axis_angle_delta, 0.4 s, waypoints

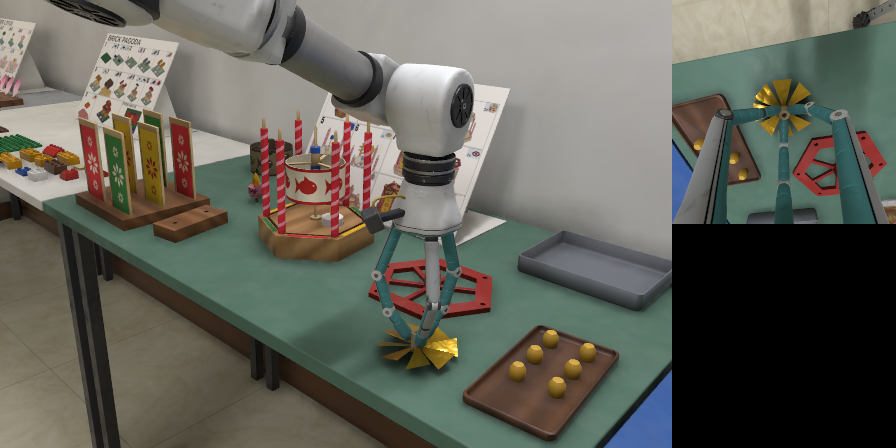R 213 -764 31, 0 0 -100, 89 46 0, 12, tips 0 -12 199, 11 6 199, -11 6 199. Base. Camera -477 -921 448, 87 34 -36, 37 -93 1

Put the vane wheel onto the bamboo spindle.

position: 3.4 3.1 6.3; gripper: 0.0; thumb: 0.0 0.4 -0.1; index: -0.6 -0.3 -0.2; middle: 0.6 -0.3 -0.2
base: 0.0 0.0 0.0
